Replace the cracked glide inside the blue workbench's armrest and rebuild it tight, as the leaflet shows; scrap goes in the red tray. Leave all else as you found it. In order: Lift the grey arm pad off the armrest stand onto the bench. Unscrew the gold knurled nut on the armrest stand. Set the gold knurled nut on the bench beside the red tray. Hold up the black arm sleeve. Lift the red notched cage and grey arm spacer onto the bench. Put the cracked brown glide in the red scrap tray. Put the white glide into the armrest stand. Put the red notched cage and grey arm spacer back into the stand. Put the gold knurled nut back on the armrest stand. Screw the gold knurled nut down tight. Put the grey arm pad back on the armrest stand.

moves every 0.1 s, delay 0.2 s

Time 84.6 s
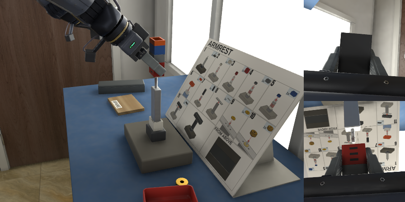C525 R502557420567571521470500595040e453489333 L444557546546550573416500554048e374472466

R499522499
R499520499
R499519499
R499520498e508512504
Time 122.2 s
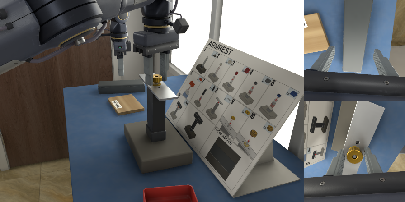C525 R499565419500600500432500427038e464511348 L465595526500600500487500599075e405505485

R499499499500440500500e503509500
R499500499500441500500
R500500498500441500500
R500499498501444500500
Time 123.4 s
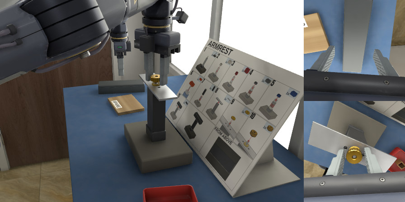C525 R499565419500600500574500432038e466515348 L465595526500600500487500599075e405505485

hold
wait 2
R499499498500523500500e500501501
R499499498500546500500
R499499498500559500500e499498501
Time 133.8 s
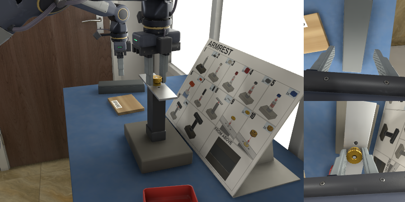C525 R499566419500600500591500540028e457499353 L465595526500600500487500599075e405505485

R499499498500537500500
R499499498500515500500
hold
hold
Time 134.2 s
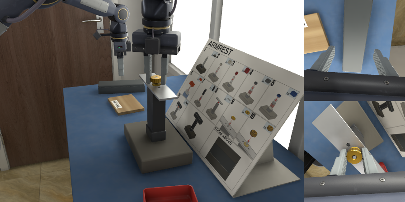C525 R499566419500600500595500470028e455497354 L465595526500600500487500599075e405505485

hold
R499500499500496500500
R499500499500477500500
R499499499500455500500
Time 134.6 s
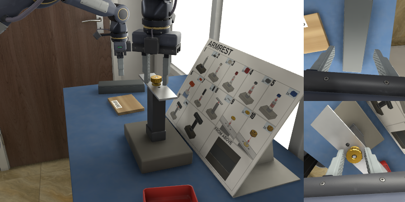C525 R499566419500600500595500468038e455497354 L465595526500600500487500599075e405505485

R500499499500443500500e508509496
R500499498500442500500
R500500498500441500500
R499500499500441500500e506509497
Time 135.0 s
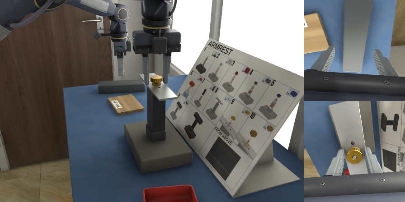C525 R499566419500600500596500529038e456499353 L465595526500600500487500599075e405505485

R499499499500440500500
R499499498500441500500
R499499498500442500500e506509497
R499500499500440500500
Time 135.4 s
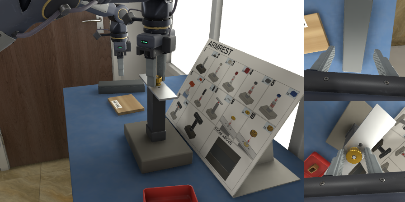C525 R499566419500600500542500591038e459502352 L465595526500600500487500599075e405505485

R499499499500441500500
R499499498500440500500e506509498
R499499498500440500500
R499500499500441500500
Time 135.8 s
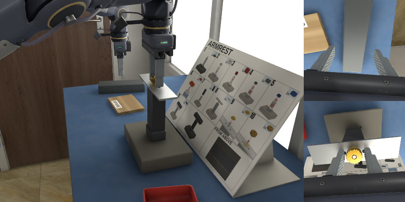C525 R499566419500600500461500592038e461504350 L465595526500600500487500599075e405505485

R499499499500441500500
R499500498500441500500e505510499
R499499499500440500500
R499500499500441500500
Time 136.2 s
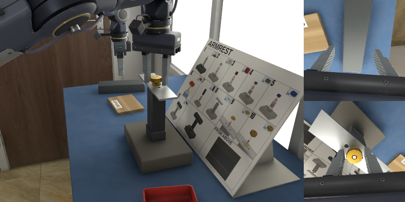C525 R499566419500600500406500533038e462507349 L465595526500600500487500599075e405505485

R499499499500440500500
R499500498500440500500e505509499
R500499498500440500500
R499499498500445500500
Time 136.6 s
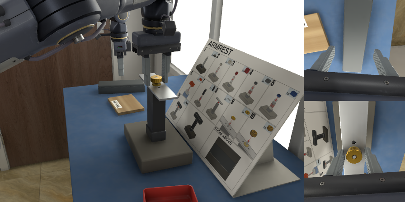C525 R499566419500600500412500452038e464510349 L465595526500600500487500599075e405505485

R499499499500463500500
hold
hold
R499499499500500500462
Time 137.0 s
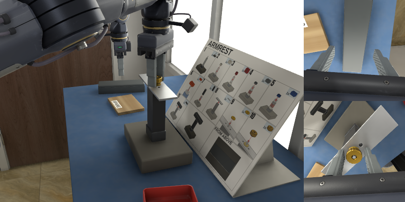C525 R499566419500600500458500409038e465512348 L465595526500600500487500599075e405505485

hold
hold
hold
hold
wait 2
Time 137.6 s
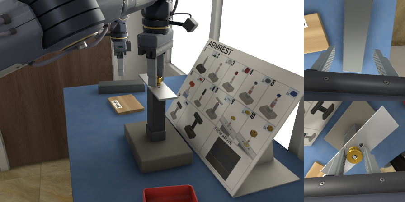C525 R499566419500600499458499409029e465512348 L465595526500600500487500599075e405505485

hold
R499499498501523499500e501500500
R499499498501547499500
R499499498500559500500
R499499498500559500500e498497503
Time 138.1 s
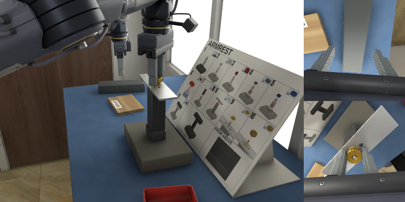C525 R499566419500600500450500414028e465512348 L465595526500600500487500599075e405505485

R499499499500559500500
R499499498500559500500
R499499498500560500500
R499499498500559500500e497496503
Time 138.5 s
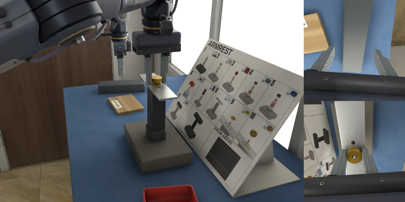C525 R499566419500600500402500479028e464510348 L465595526500600500487500599075e405505485

R499499498500559500500
R499499498500559500500
R499499498500559500500
R499499498500559500500e497496503
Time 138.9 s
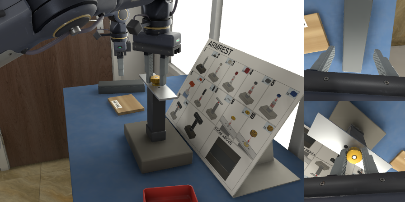C525 R499566419500600500419500559028e462507349 L465595526500600500487500599075e405505485

R499499498500560500500
R499499498500560500500
R499499498500560500500e496495505
R499499498500560500500
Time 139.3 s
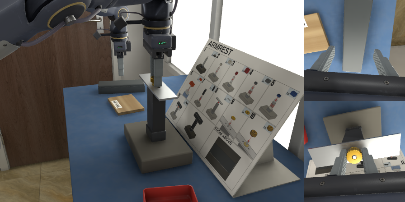C525 R499566419500600500489500599028e460504350 L465595526500600500487500599075e405505485

R499499499500560500500
R499499499500559500500e496496505
R499499498500560500500
R499499498500560500500
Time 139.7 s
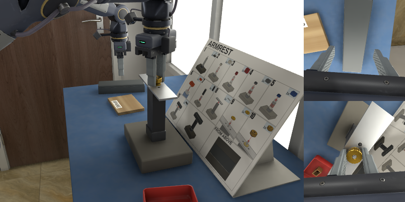C525 R499566419500600500567500574028e458501352 L465595526500600500487500599075e405505485

R499499498500560500500
R499499498500556500510e496497506
R499499498500536500500
R499499498500515500500
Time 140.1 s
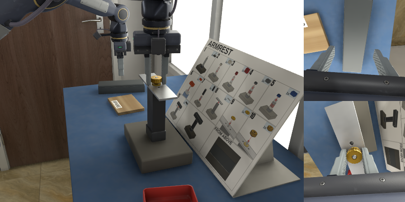C525 R499566419500600500600500500028e456498353 L465595526500600500487500599075e405505485

hold
R499500499500496500500
R499500499500477500500
R500499499500455500500
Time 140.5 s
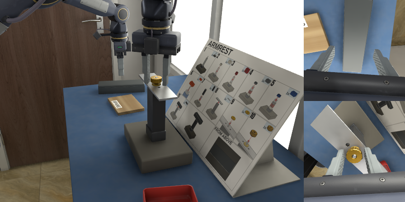C525 R499566419500600500595500468038e455497354 L465595526500600500487500599075e405505485

R500499499500443500500
R499499499500440500500e508510496
R498500499500441500500
R499500498500441500500
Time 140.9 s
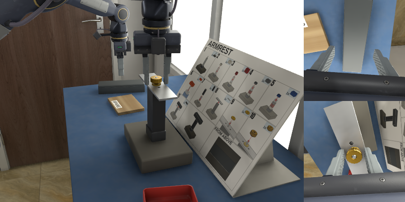C525 R499566419500600500598500519038e456499353 L465595526500600500487500599075e405505485

R499499498500440500500
R499499499500440500500e507510497
R499499499500441500500
R500500498500441500500
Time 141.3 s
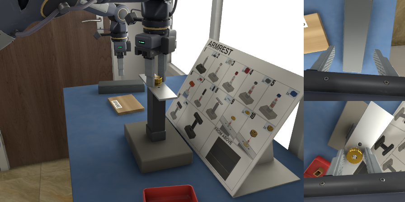C525 R499566419500600500552500586038e459501351 L465595526500600500487500599075e405505485

R500499498500441500500
R499500498500440500500e506510499
R499499499500440500500
R499499499500440500500
